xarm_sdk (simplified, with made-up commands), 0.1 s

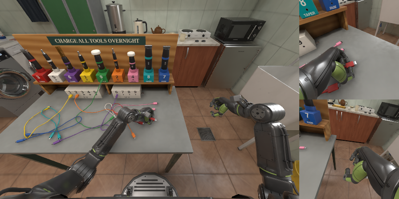R 447 -339 114, 17 43 -89, 96 -28 5, 17, tips 17 25 107, 17 69 107, 6 44 74, -10 40 66, -21 39 60. L 458 -20 -4, -10 -45 -89, -95 29 -5, 6, tips 19 -31 106, 18 -60 108, 6 -43 73, -10 -40 65, -21 -39 59. Base. Head 0 46. Camera 101 -2 556, 70 0 -72, 0 -100 0
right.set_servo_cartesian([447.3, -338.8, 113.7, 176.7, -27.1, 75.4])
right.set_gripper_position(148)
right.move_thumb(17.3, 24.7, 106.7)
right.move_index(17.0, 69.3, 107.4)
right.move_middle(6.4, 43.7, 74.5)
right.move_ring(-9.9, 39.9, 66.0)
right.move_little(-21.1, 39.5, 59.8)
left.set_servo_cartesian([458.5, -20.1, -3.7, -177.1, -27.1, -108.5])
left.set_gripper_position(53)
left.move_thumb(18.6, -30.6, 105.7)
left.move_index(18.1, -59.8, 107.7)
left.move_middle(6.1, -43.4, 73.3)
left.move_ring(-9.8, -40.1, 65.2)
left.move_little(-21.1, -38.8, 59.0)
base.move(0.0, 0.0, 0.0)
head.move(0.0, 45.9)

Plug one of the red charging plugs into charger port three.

right.set_servo_cartesian([447.3, -338.5, 113.8, 176.7, -27.1, 75.4])
right.set_gripper_position(153)
right.move_thumb(17.4, 24.8, 106.7)
right.move_index(16.9, 69.3, 107.4)
right.move_middle(6.4, 43.8, 73.9)
right.move_ring(-9.9, 39.9, 65.5)
right.move_little(-21.6, 39.5, 59.0)
left.set_servo_cartesian([459.1, -19.3, -1.4, -176.4, -28.2, -108.8])
left.set_gripper_position(0)
left.move_thumb(20.6, -52.1, 94.8)
left.move_index(23.1, -40.6, 94.8)
left.move_middle(6.1, -43.5, 70.3)
left.move_ring(-9.8, -40.0, 62.3)
left.move_little(-21.0, -38.8, 56.4)
base.move(0.1, 0.0, 0.0)
head.move(-0.1, 45.8)
